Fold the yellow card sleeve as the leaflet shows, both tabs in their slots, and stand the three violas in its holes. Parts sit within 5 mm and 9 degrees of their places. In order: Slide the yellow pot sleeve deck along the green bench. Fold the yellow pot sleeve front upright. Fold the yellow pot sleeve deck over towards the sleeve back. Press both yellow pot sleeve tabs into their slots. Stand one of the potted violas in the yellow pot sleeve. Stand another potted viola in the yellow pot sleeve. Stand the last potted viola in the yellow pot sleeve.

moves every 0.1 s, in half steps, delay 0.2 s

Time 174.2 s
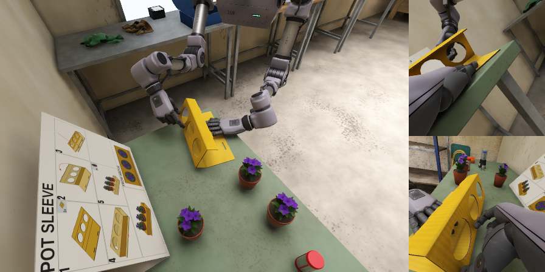C549 R467633387540591512520504402048t514504623i524589625m505543574r489540566l473537559e482610471 L507659385457590501590543495029t556396575i530357597m505347602r480356598l456378585e581632455

R503524503 Lt494498501i499509509r501504504
R508524503t502500500 Lt496498501i499509508m500508508r500503503
R514522507 Lt501500500i498511510
R519518510t503501500i500501500 Lt501500500i499508508r501504504
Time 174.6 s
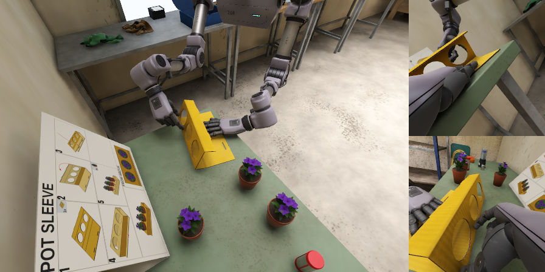C549 R466635387540591511520504402047t514503624i524588625m505543574r489540566l473537559e481610471 L507659385457590501590543495029t554396574i530357597m505346602r480355598l456378585e581632455

R524514512t503501500 Lt504501500i499508508
R526508511i500501500 Lt501500500
R528506510t503501500i500501499 Lt501500500i499508508r501503504
R526504511
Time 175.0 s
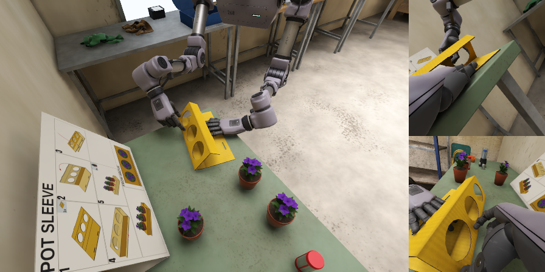C549 R467637387540591511520504402047t514503624i524588625m505543574r489540566l473537559e482611472 L507659385457590501590543495029t555396575i530357597m505347602r480356598l456378585e581632455

R521506509i500501499 Lt501501500
Lt499500500r500503503
Rt504502500 Lt501500500r501504504
Rt504502500 Lt499499500r501503503
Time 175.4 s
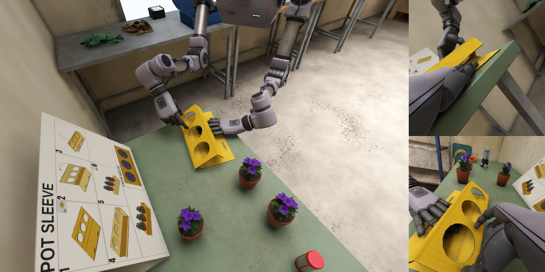C549 R470636388540591512520504402048t514503624i524589624m505543574r489540566l473537559e485612472 L507659385457590501590543495030t557396574i530357597m505347602r480355598l456378585e581632455

R509508505t504502500i500500501 Lt498499500
R501502502501500497500t504502500 Lt501500500
R490496497i500499501
R479494496502500495500 Lt499500500i499508508
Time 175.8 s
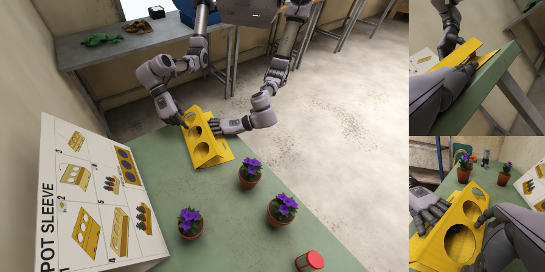C549 R470636388540591512521504402048t515504623i524590624m505543574r489540566l473537559e485612472 L507659385457590501590543495029t556396574i530357597m505347602r480355598l456378585e581632455

R472498494503500492500t501501500 Lt497499500
R469508493501500493500t499500500
R469520493501500491500 Lt496499500
R478530494501500493500t498500501 Lt501500500
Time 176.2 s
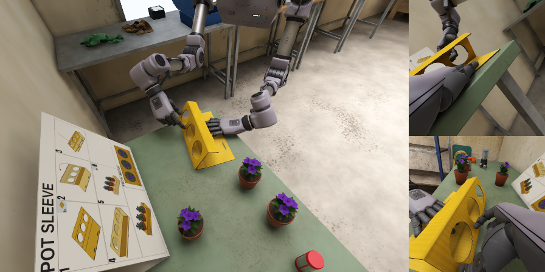C549 R466634387543589514521505402047t518505623i524589625m505543574r489540566l473537559e479609471 L507659385457590501590543495030t556396574i530357597m505346602r480355597l456378585e581632455

R486530497501502497500
R494522500t498500500 Lt502500500i499508509
Lt501501500
R501502502500500500500 Lr501504504
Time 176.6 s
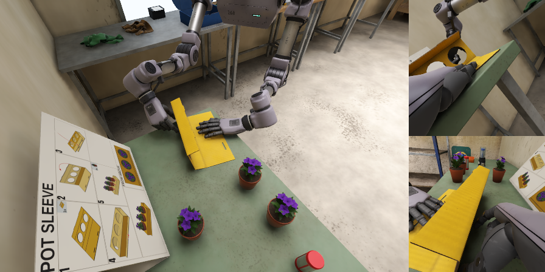C549 R461639385547587515521506402047t516505624i524589625m505543574r489540566l473537559e473606470 L507659385457590501590543495029t555396574i530357596m505346601r480355597l456378585e581632455

Rt500499500 Lt499500500
R501502502499500498500 Lt500499500i499508508m500509509
R501510502501500493500 Lt499499500
R503516503504500488500 Lt499499500r501504505
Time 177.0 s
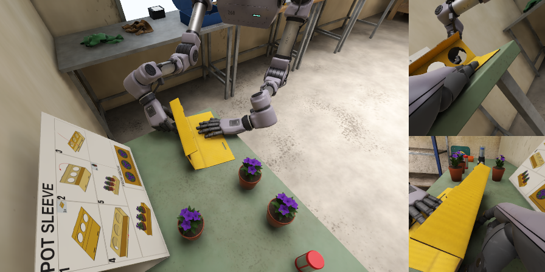C549 R461640385548587515521505402047t515505624i524589625m505543574r489540566l473537559e473606470 L507659385457590501590543495031t557397574i530356597m505346601r480355597l456378585e580632455

R506514504504500490500 Lt501500500i499509509
R508510503503500492500 Lm500509510
R510504504 Lt499500500
R511500506
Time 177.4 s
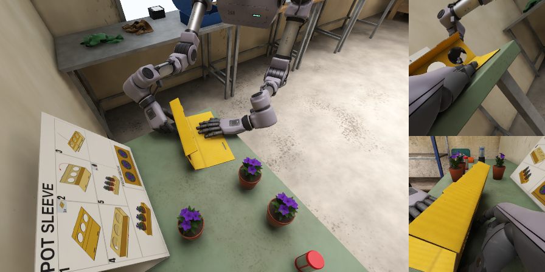C549 R462643386553583517521506402048t515504624i524589625m505543574r489540566l473537559e471605470 L507659385457590501590543495029t556396574i530357597m505346601r480355597l456378585e580632455

R513496506499500503500 Lt499500500m500509509
R515494505499500503500
R516492507498500505500t501500500
R518492508499500507500
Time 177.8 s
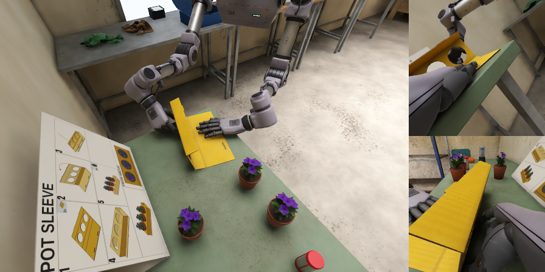C549 R464642386554583517521506402047t514504624i524589625m505543574r489540566l473537559e473606470 L507659385457590501590543495029t555396574i530357597m505346602r480355598l456378585e581632455

R520492507497498510500t502500500
R520494507497498510500i500499499
R519498505498498505500t503499500
Rt504499500
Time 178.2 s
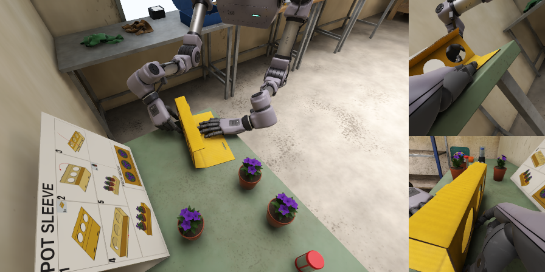C549 R465640387548586515520506402047t513504624i524589625m505543574r489540566l473537559e476609471 L507659385457590501590543495029t555396574i530357597m505347602r480356598l456378585e581632455

Ri500499500 Lr501504503
hold
Rt505500501i500499501
R517498506498498501500 Li499508508
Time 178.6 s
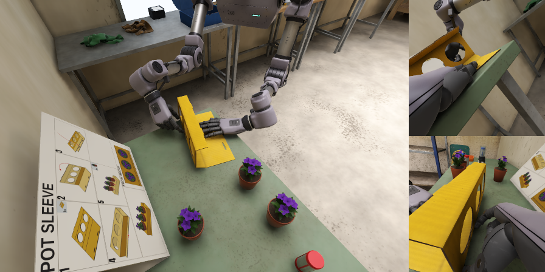C549 R465640387546588514519505402047t513504623i524589624m505543574r489540566l473537559e478609472 L507659385456590501590544495029t555396574i530357597m505347602r480356598l456378585e581632455

R523494508497498503500 Lm500508508r500502503
R525494509498498505500
R526494507499498507500t505500500 Li499507508
R524492506497496508500i500499500 Lr501504504
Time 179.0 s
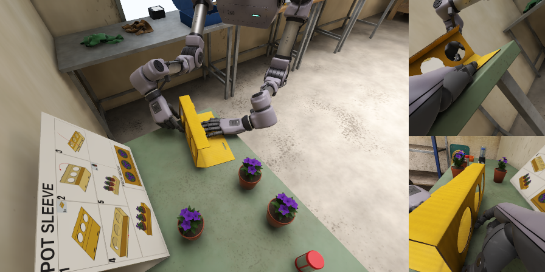C549 R466639387544589513519505402047t514504624i524589625m505543574r489540566l473537559e480610472 L507659385456590501590544495029t555396574i530357597m505347602r480356598l456378585e581632455

R526494507497496510500 Li499507508r501503504
R527498509497496510500
R525500507497496510500 Li499508508
R520504507 Li499509508m500507507
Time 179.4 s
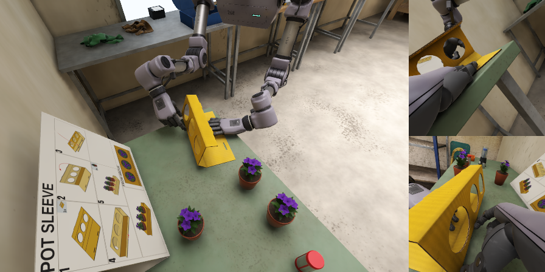C549 R468637388537592511518504402048t515503624i524588625m505543574r489540566l473537559e485612472 L507659385456590501590544495029t555396574i530357597m505347602r480356598l456378585e581632455

Rt503502500 Lr501503503
Li499507507r500502502
Ri500501501 Li499507507
hold
